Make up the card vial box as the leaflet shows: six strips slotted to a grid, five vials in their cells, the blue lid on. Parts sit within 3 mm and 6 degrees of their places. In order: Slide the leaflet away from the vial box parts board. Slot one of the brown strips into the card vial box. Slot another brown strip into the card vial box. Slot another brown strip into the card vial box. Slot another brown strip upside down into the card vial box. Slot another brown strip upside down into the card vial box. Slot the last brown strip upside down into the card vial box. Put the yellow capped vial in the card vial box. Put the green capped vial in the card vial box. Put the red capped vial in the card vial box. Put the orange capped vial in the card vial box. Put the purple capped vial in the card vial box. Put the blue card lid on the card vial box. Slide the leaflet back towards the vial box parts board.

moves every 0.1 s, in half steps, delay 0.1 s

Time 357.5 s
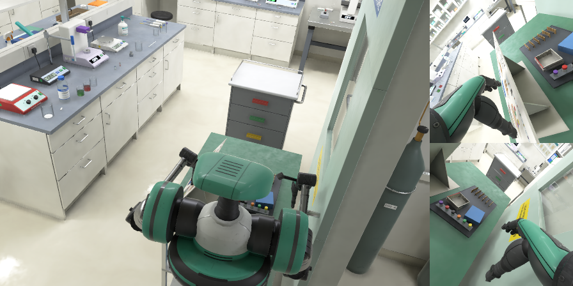C535 R613773546500600500523499597096t515488623i521606624m504606625r487607622l472604602e600779459 L501788588499600500477499403096t515512623i521394624m504394625r487393622l472396602e450770500

hold
B500502500
B500509500
B499518500
B499527500
B499535500
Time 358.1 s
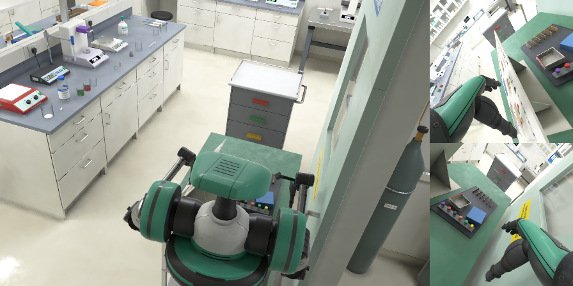C535 R607773548500600501523500597096t515488623i521606624m504606625r487607622l472604602e594779460 L496788589499600500477499403096t515512623i521394624m504394625r487393622l472396602e444770501

B499543500
B498548500
B498552500
B498555500
B498556500
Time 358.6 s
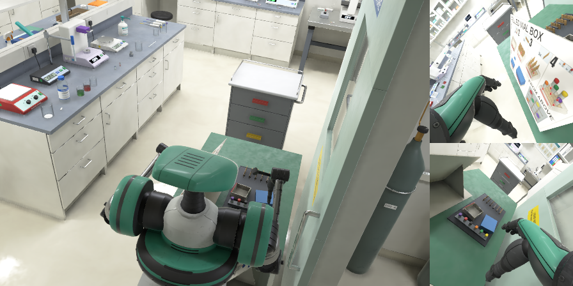C535 R581773553500600501523499597096t515488623i521606624m504606625r487607622l472604602e569779465 L470788594499600499477499403096t515512623i521394624m504394625r487393622l472396602e419770506

B498555500
B498552500
B498549500
B498543500
B499537500
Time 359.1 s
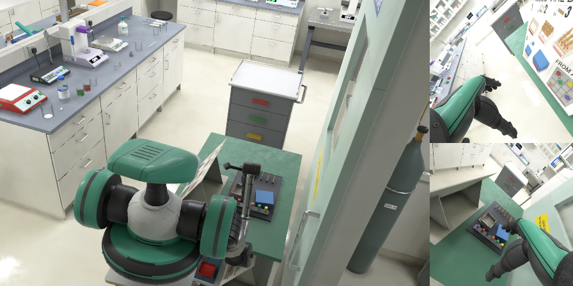C535 R555773558500600500523499597096t515488623i521606624m504606625r487607622l472604602e543779470 L443789600500600499477499403096t515512623i521394624m504394625r487393622l472396602e393770511

B499528500
B499520500
B499510500
hold
hold
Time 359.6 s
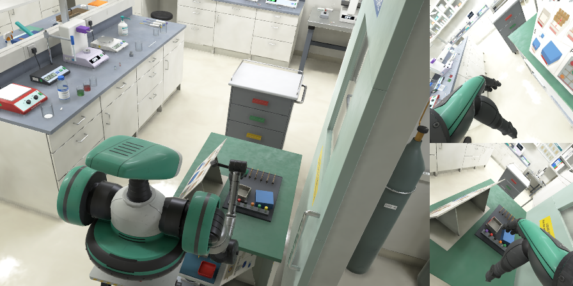C535 R545773560501600500523499597096t515488623i521606624m504606625r487607622l472604602e534779472 L434789601500600499477499403096t515512623i521394624m504394625r487393622l472396602e384770513

hold
hold
hold
hold
hold
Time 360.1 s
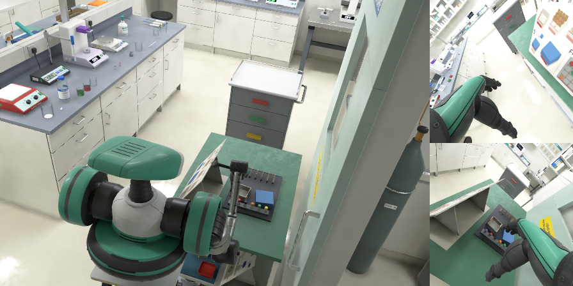C535 R546773560500600500523499597096t515488623i521606624m504606625r487607622l472604602e534779472 L435788601499600499477499403096t515512623i521394624m504394625r487393622l472396602e384770513

hold
hold
hold
hold
Lr500503501
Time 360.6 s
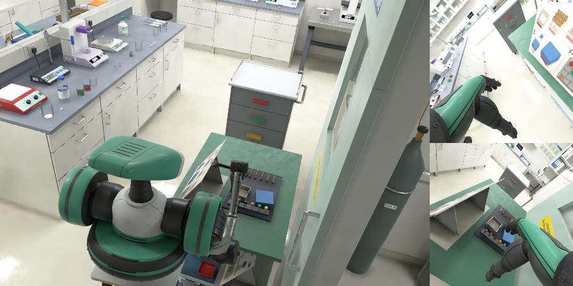C535 R547773559500600501523499597096t515488623i521606624m504606625r487607622l472604602e534779472 L435788601499600499477499403096t515512623i521394624m504394625r487393622l472396602e384770513

Li501500500m501500500r500525500l501510505
Li502500500m502500500r501555484l504540505
Li502500500r502559458l507562483
Lr502537446l506551456
Lr501512463l503524456
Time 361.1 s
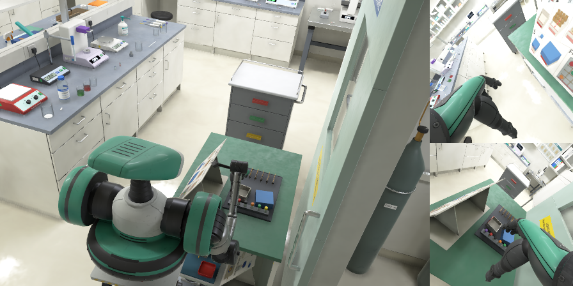C535 R547773559500600501523499597096t515488623i521606624m504606625r487607622l472604602e534779472 L435788601499600499477499403096t515512623i523394624m506394625r489459582l478459587e384770513

Lr501501485l500502474
Lr501500496l500500494
Ll501500498
Rr500498500 Lr500500499l501500498
Ri501500500m501500500r500475500l501490505
Ri502500500m502500500r501445484l504460505
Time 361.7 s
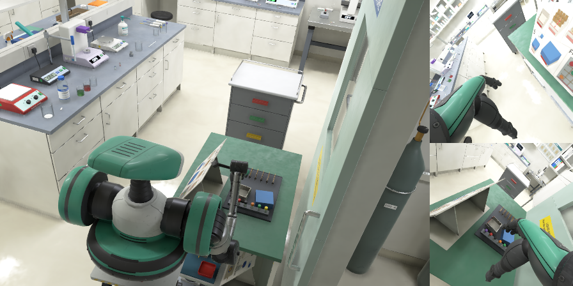C535 R546773559500600501523499597096t515488623i521606624m504606625r487605622l472604602e534779472 L435788601499600499477499403096t515512623i523394624m506394625r490460566l479461561e384770513

Ri502500500r502441459l507438483
Rr502462446l506449456
Rr501488462l503476456
Rl500498474
Rl500500494
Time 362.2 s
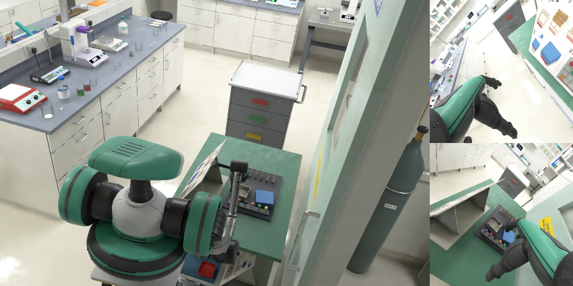C535 R546773559500600501523499597096t515488623i523606624m506606625r489540568l479538565e534779472 L435788601499600499477499403096t515512623i523394624m506394625r490460566l479461560e384770513

R503494497t500503501i500494501m500497500r501500499l500501497 L499494497t500497501i500506501m500503500
R510476486t500509501i500488501m500491500e531490495 L492472493504504501500t500491501i500512501m500509500
R522454471t500511501i501486501m500488500e545484495 L483446486510508501500t500488501i501514501m500512500
R533432456500498500500t500511500i501488500m500488500l501500499e542482505 L477420480515512500500t500489500i501512500m500512500
R537416447t500511500i500489500m500488500 L470404474516514501500t500489500i500511500m500512500
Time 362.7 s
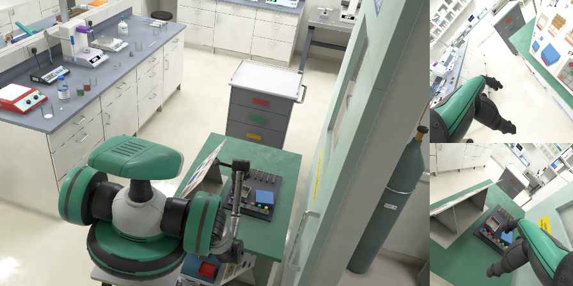C535 R549768557501600501523499597085t515496624i523594626m506598625r490540566l478539560e539777471 L433783600499600503475502403085t515504624i523406626m506402625r490460566l479461560e382769512

R541404442502498501500t500512500i500489500m500488500e549468517 L465390472518516503500t500487500i500511500m500512500
R544398438t500514500i500489500m500488500e585448501 L463384472520516504500t500486500i500511500m500512500
R549396438500498500500t500512500i500488500m500488500e623424473 L463382472520516504500t500488500i500512500m500512500
R551398438t500511500i500488500m500488500e632406453 L465384470520516502500t500490500i500512500m501512500
R549398436500498500500t500510500i500494500m501488500e613398447 L465382470520518502500t500491500i500512500m501512500
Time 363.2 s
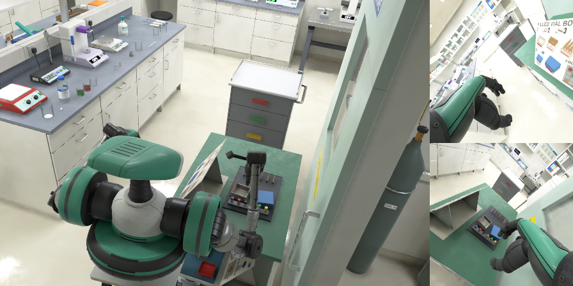C535 R561741540501600502521498598044t515516624i524574626m506577625r490540566l479539560e565761468 L424752593498598522460520410044t515484624i524426626m506423625r490460566l479461560e370762513

R547396435t500509500i500495500m501495500e590400446 L463382470520518504500t500491500i500506500m500511500
R547394437501498503500t500503500m500496500e572402449 L461382471520516502500t500491500i500504500m500505500
R546396439t500503500e560400441 L460384473520516502500t500497500m500503500
R546398439500498500500t500504499i500497499m500496499r500500499l500500499e552392428 L462386474520516502500t500499500
R547398437500498500500t500502500i500500499m500499500r499500500l500499500e540384412 L465384472520516504500t500497499i500503499m500504499r500500499l500500499
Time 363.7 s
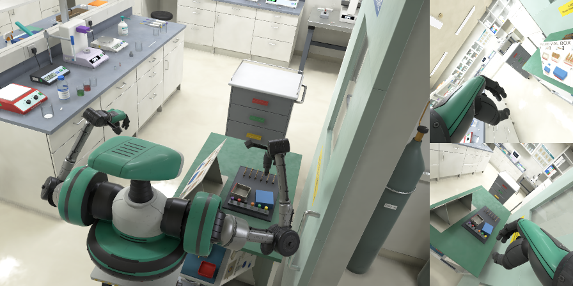C535 R572717525501600502520497598028t515525624i524567626m506568625r490540566l479539560e581740457 L415724587501592539448533421023t515473625i524435626m506434625r490460566l479461560e365754516

R547398435502498501500i500501500l500499500e523390419 L465384472518516503500t500498500i500500499m500501500r499500500l500499500
R547398437502498501500l500500501e511402432 L463384472518516502500r499500500
R542406444l500501500 L464394474518516502500i500498500r500500501
R536418451500498500500 L469408480516514501500
R529434459e482420438 L476426484514510502500
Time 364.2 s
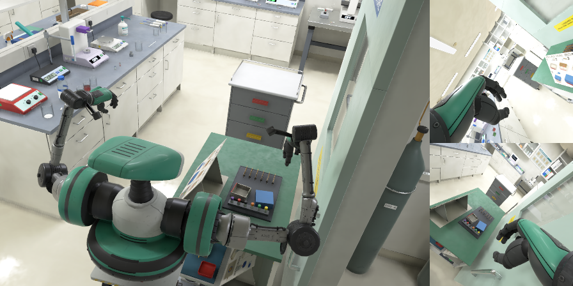C535 R585689508501600503518497598026t515527624i524568625m506567625r490540566l479539560e585707432 L405691580506583555435545438020t515471624i524436625m507436625r490460566l479460560e361737524

R522452471e485450462 L483448486510508501500l500501500
R512478487e492476485 L492474493
R505492497502500501500e497492495 L497492501
hold
hold
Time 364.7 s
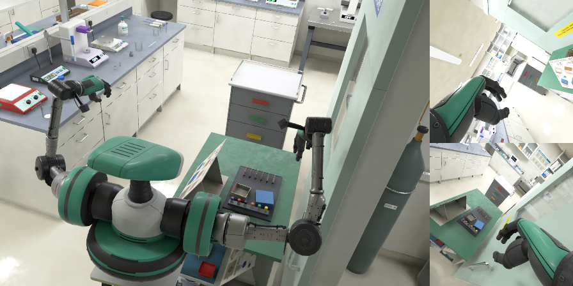C535 R588681503500600504517496598026t515527624i524568625m506567625r490540566l478539560e583700427 L402682578508580559432548444020t515471624i524435625m507436625r490460567l478461560e361733525

hold
hold
R499498497
hold
hold
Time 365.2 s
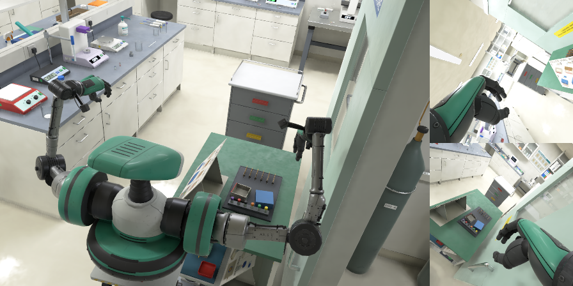C535 R588681502500600504517496598026t515527624i524568625m506567625r490540566l478539560e583700427 L402682578508580559433548444020t515471624i524435625m507436625r490460567l478461560e361733525

R500500500
B500501499
B500504496
B500508491
B500513487
B500517482
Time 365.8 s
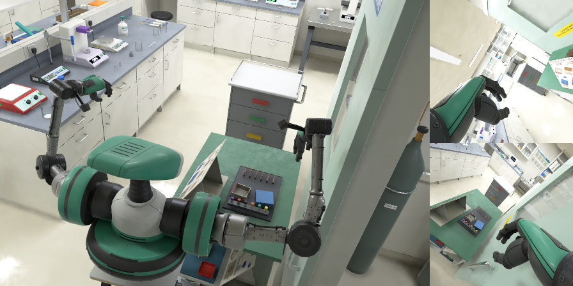C535 R588681500500600504519496598026t515527624i524568625m506567625r490540566l478539560e579700425 L403682579509580559432548445020t515471624i524435625m507436625r490460567l478461560e359733528

B501521478
B501525474
B501529470
B501533465
B501537461
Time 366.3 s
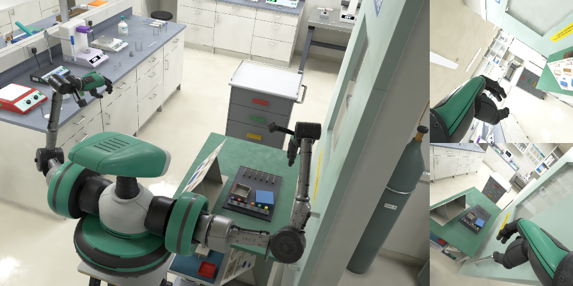C535 R580681493501600504527496596026t515527624i524568625m506567625r490540566l478539560e567700419 L402682587514580558427548451020t515471624i524435625m507436625r490460567l478461560e355733538

B501540458
B502543455
B503546451
B503549448
B502552446
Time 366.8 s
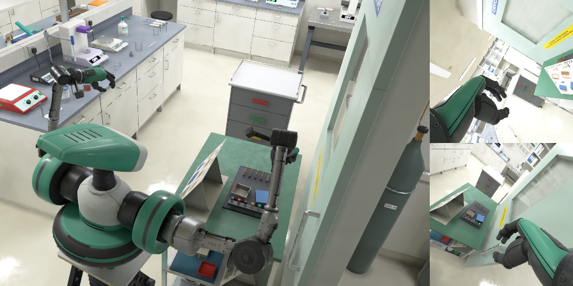C535 R561681479501600504543496590026t515527624i524568625m506567625r490540566l478539560e533700407 L403682602524580555420548464020t515471624i524435625m507436625r490460567l478461560e348733565

B503554443
B503556441
B503558439
B503559438
B504560436
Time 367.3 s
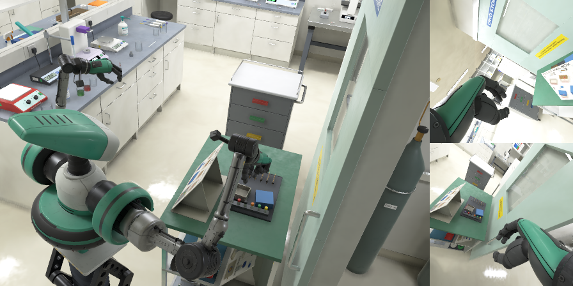C535 R536681466502600503562496579026t515527624i524568625m506567625r490540566l478539560e492700402 L408682620535580549414548482020t515471624i524435625m507436625r490460567l478461560e346733597

B504561436
B504562435
B504562434
B504563434
B504562435
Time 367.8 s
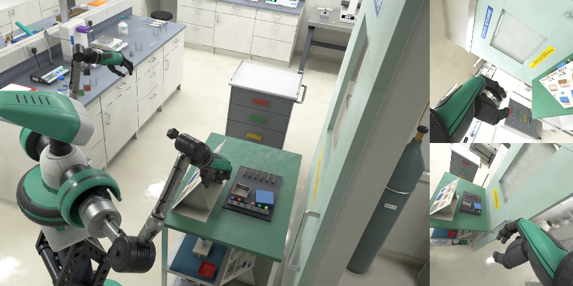C535 R506681459503600503578496562026t515527624i524568625m506567625r490540566l478539560e448700407 L418682639545580539412548503020t515471624i524435625m507436625r490460567l478461560e353733631

B504561435
B503560436
B503560438
B503558439
B504556441
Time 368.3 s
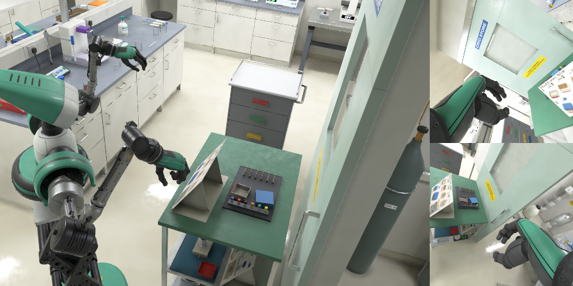C535 R476681459503600502591496542026t515527624i524568625m506567625r490540566l478539560e408700422 L432682654553580527416548523020t515471624i524435625m507436625r490460567l478461560e366733661

B503554443
B503552445
B502549448
B502547451
B502544454
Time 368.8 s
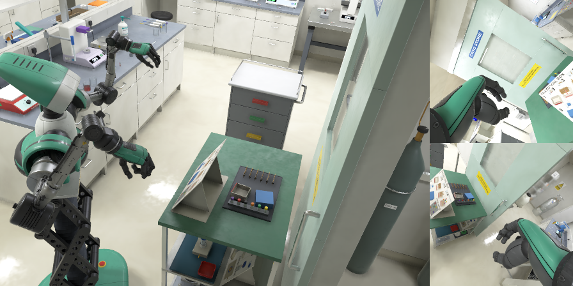C535 R451680465504600501597496523026t515527624i524568625m506567625r490540566l478539560e377700441 L446682665558580516422548540020t515471624i524435625m507436625r490460567l478461560e383733684

B502540457
B501536461
B501533465
B501530469
B501526473
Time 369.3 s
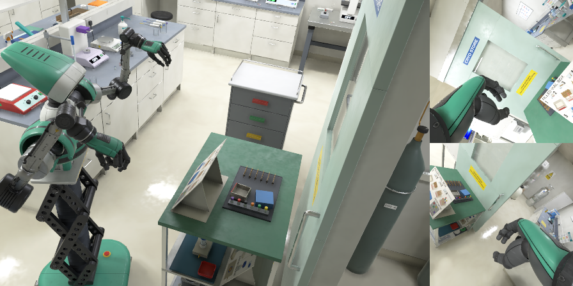C535 R433680472504600500600496509026t515527624i524568625m506567625r490540566l478539560e358700458 L458682671559580507429548551020t515471624i524435625m507436625r490460567l478461560e397733698

B500522478
B500517482
B500513486
B500509490
B500505495
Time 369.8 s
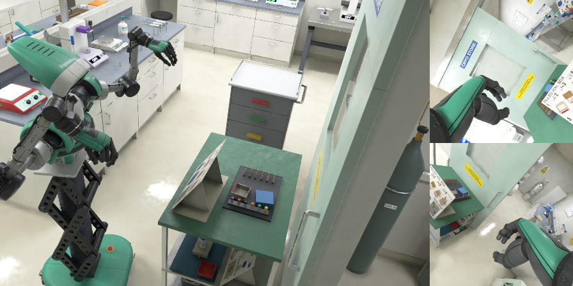C535 R425680476504600500600496502026t515527624i524568625m506567625r490540566l478539560e350700467 L464682673560580503432548555020t515471624i524435625m507436625r490460567l478461560e404733704

hold
hold
hold
hold
hold
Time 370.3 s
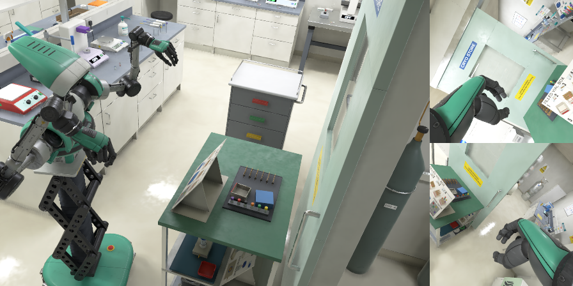C535 R424681476504600500600496501026t515527624i524568625m506567625r490540566l478539560e349700467 L465682672560580503433548556020t515471624i524435625m507436625r490460567l478461560e405733704

hold
B500501500
B502505498
B503511497
B505517496
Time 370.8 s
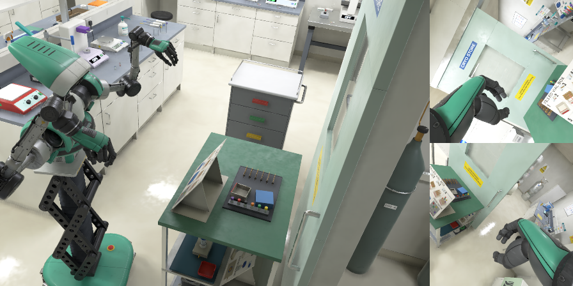C535 R424681476504600501600496501026t515527624i524568625m506567625r490540566l478539560e349700469 L465681673560580503433548556020t515471624i524435625m507436625r490460567l478461560e406733706

B506522494
B508528492
B510533492
B512538491
B513543489
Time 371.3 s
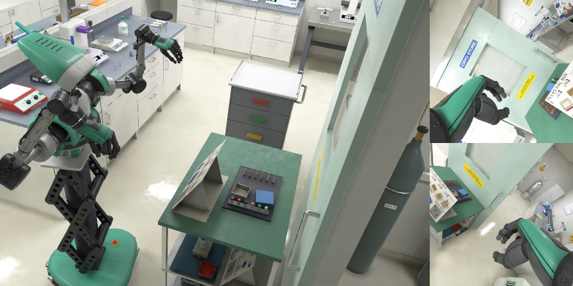C535 R426681489504600500600496498026t515527624i524568625m506567625r490540566l478539560e351700484 L472682684560580502434548558020t515471624i524435625m507436625r490460567l478461560e414733719

B514548487
B515552486
B516555485
B518559485
B519563484
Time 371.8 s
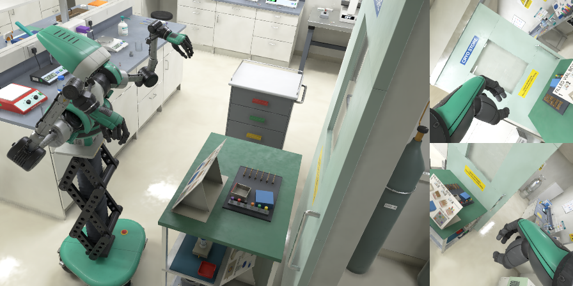C535 R430681512504600500600496493026t515527624i524568625m506567625r490540566l478539560e356700512 L485682705560580498437548561020t515471624i524435625m507436625r490460567l478461560e430733743

B520566483
B520567482
B521569482
B522571481
B522573481
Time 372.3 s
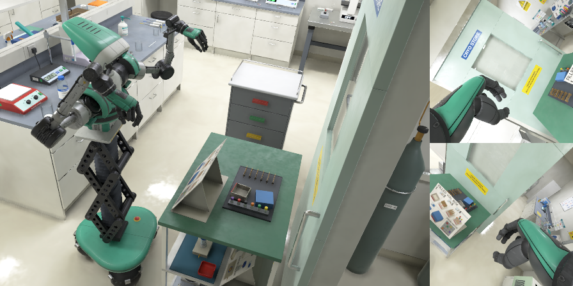C535 R438681542504600500599496487026t515527624i524568625m506567625r490540566l478539560e363700547 L505682731560580495441548565020t515471624i524435625m507436625r490460567l478461560e453733773

B522574481
B522574481
B523573481
B522573481
B522572481
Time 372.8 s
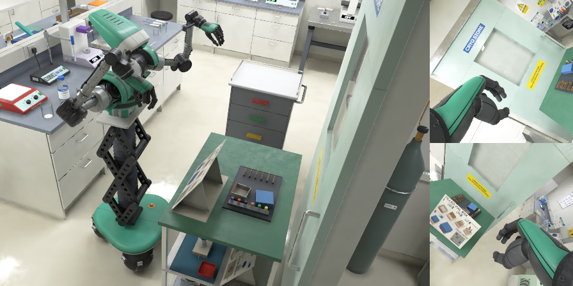C535 R447680571504600499598496481026t515527624i524568625m506567625r490540566l478539560e372700577 L526682755559580491445548568020t515471624i524435625m507436625r490460567l478461560e474733798

B521570481
B521568482
B520566483
B519564483
B518560484
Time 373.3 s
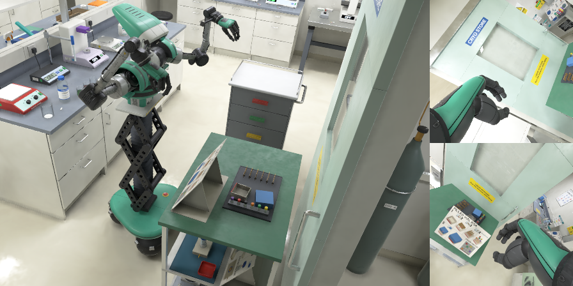C535 R460680603504600499596496474026t515527624i524568625m506567625r490540566l478539560e386700618 L552682781558580486450548572020t515471624i524435625m507436625r490460567l478461560e506733830

B517557485
B516553487
B515549487
B513544488
B511540490
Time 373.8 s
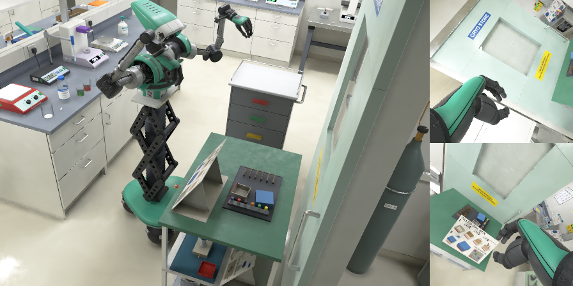C535 R471680626503600499595496469026t515527624i524568625m506567625r490540566l478539560e397700643 L572682799557580483454548575020t515471624i524435625m507436625r490460567l478461560e527733849

B510535491
B509529492
B507524494
B505519496
B504513496
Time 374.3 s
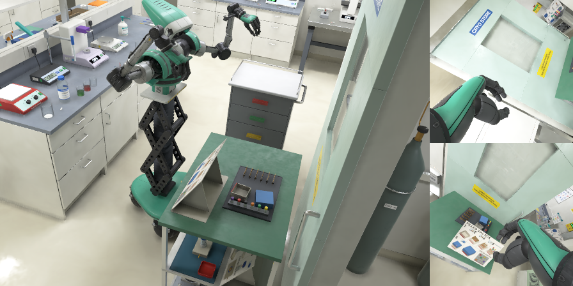C535 R477680638503600499594496466026t515527624i524568625m506567625r490540566l478539560e403700656 L584682808557580482456548576020t515471624i524435625m507436625r490460567l478461560e539733859

B502507498
hold
hold
hold
hold
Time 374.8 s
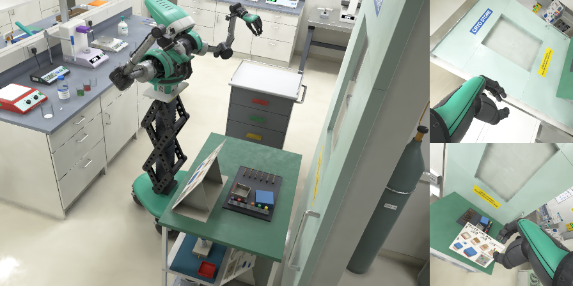C535 R478681640504600499594496466026t515527624i524568625m506567625r490540566l478539560e404700658 L585682809557580482457548576020t515471624i524435625m507436625r490460567l478461560e540733860

hold
hold
hold
hold
hold
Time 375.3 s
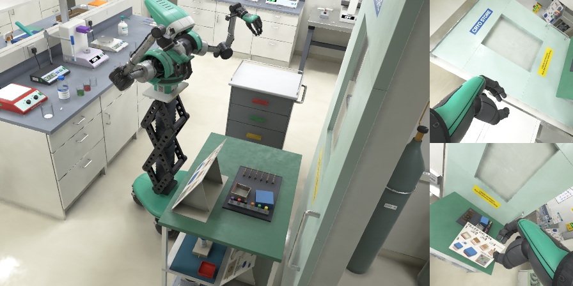C535 R478681640503600499594496466026t515527624i524568625m506567625r490540566l478539560e404700658 L585682809557580482457548576020t515471624i524435625m507436625r490460567l478461560e540733860

R498502499 L498500499
R500508500e500508500 L500508500e498506506
R502516501e500516500 L502518501e495514511
R502526501e500526500 L502530501e496524513
R500534500e502536501 L500534500e496530511
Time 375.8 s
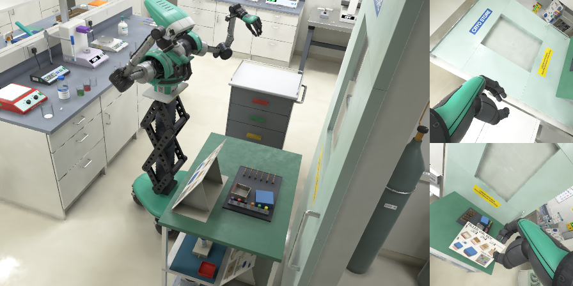C535 R478683640503600499594496466026t515527624i524568625m506567625r490540566l478539560e405702658 L585684809557580482457548576020t515471624i524435625m507436625r490460567l478461560e539735861

R500546500e505550497 L500544500e496540511
R500550500e513560491 L501550498e495546511
R501550498e515560492 L501550498e497546510
R501546498e510552495 L502546501e500542506
R500548500e508550496 L502544501e500542506
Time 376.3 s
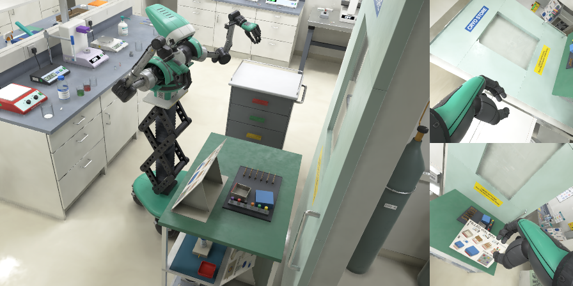C535 R478696639504600499594496466026t515527624i524568625m506567625r490540566l478539560e408719656 L585697809557580482457548576020t515471624i524435625m507436625r490460567l478461560e538748864

R499542502e505544497 L500540500e503538505
R499540502e507542498 L500542500e503538505
R500546500e513552493 L500548500e503544505
R502548501e515556492 L500550500e503546505
R503548499501500503500e513552493 L502548501501500503500e503544503
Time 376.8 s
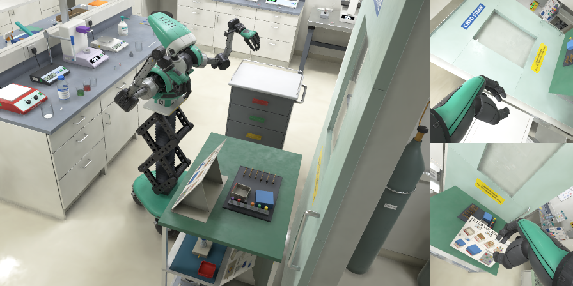C535 R478708640504600499594496466026t515527624i524568625m506567625r490540566l478539560e411733654 L585709809557580482457548576020t515471624i524435625m507436625r490460567l478461560e538760866

R501540498e508542496 L502538501e505536504
R498536499e509540497 L500534500500500500500e505534504
R500540500e513548493 L500540500e503540505
R500542500e514550494 L500542500e503542503
R500542500e515552492 L500542500e505542504
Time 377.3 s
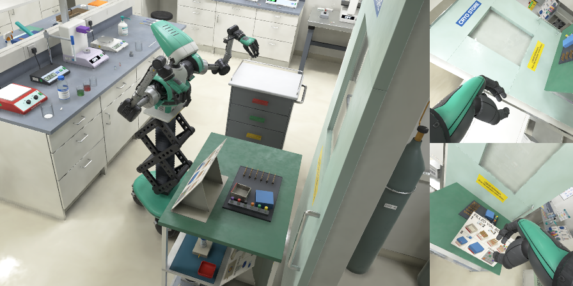C535 R478719639503600499594497466026t515527624i524568625m506567625r490540566l478539560e414745653 L586720809557580482456548576020t515471624i524435625m507436625r490460567l478461560e539770867

R502544501e517552493 L500544500e505542504
R502542501e517550493 L500544500e505542504
R500540500e512546495 L500542500e505540504
R500538500e505540497 L500540500e507538504
R499544502e502536501 L500542500e507542504
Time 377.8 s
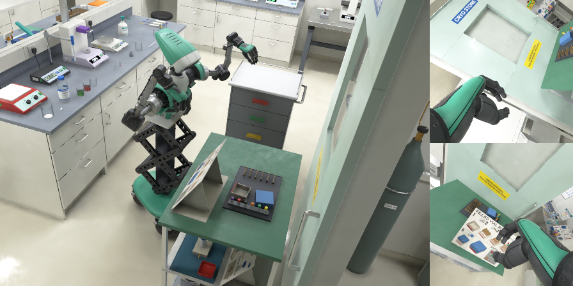C535 R479730639503600499594497466026t515527624i524568625m506567625r490540566l478539560e418758651 L586732809557580482456548576020t515471624i524435625m507436625r490460567l478461560e541781868

R499546502e500536500 L500546500e507544504
R497548501e488538505 L499546502e507546504
R496544501499500497500e475538513 L497542501e506542506
R491534501e500546500 L497534501e506532508
R491522501e507536498 L496522501e503522509
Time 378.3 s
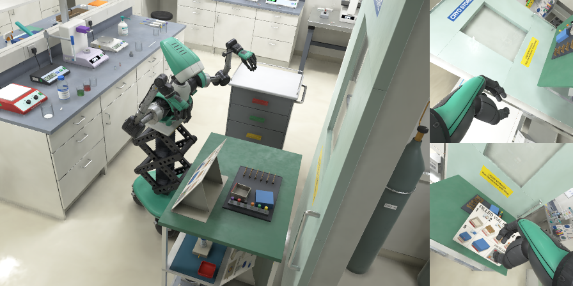C535 R479742639502600499594497465026t515527624i524568625m506567625r490540566l478539560e416769652 L586743809557580482456548576020t515471624i524435625m507436625r490460567l478461560e543792869

R497516501501500498500e503520499 L497514501e499512510
R497504501 L497504501e498504508
L497500501e496500505
hold
hold
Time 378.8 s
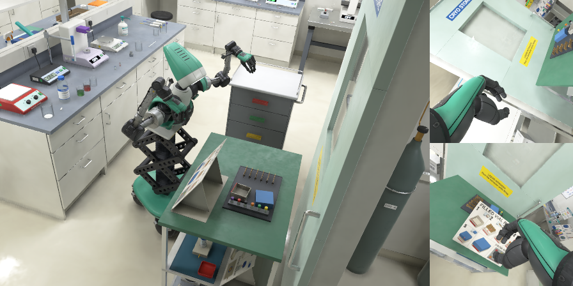C535 R478744640504600499594496465026t515527624i524568625m506567625r490540566l478539560e416771652 L585745809557580482457548576020t515471624i524435625m507436625r490460567l478461560e542793871

L503504499500500500500
hold
R506502495
R515506484503500497500
R532512466508500494500e533518483
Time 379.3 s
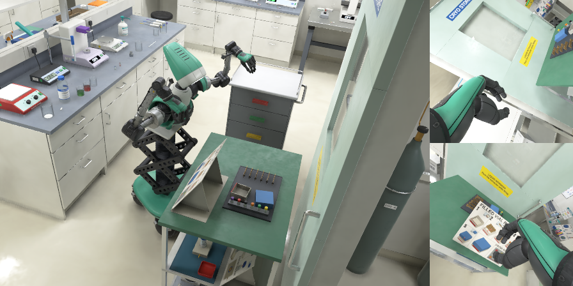C535 R478744639504600499594496465026t515527624i524568625m506567625r490540566l478539560e417772651 L585745809557580482457548576020t515471624i524435625m507436625r490460567l478461560e542793871

R553520451511500493500e549522477
R574526443513500493500e561520479
R592526445510500495500e572514476 Le501502498
R607520453505498497500e582504479 Le503502499
R616514465497498501500e587494483
